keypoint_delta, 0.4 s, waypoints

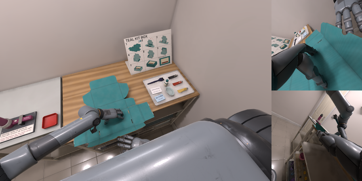R -20 771 84, -34 94 9, -90 -35 26, 28, tips 58 103 74, 33 142 97, 6 152 101, -21 139 102. L -149 743 248, 2 100 3, -92 3 -38, 96, tips 17 13 122, 29 -105 124, 6 -107 125, -18 -107 121. Base. Camera 1613, 0 84 55, 100 0 0

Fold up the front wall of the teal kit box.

R465474542528503494528514504i500500500r499507492 L501510501494496494495503494t501501500i500499500m500499501r500500500 B500500500
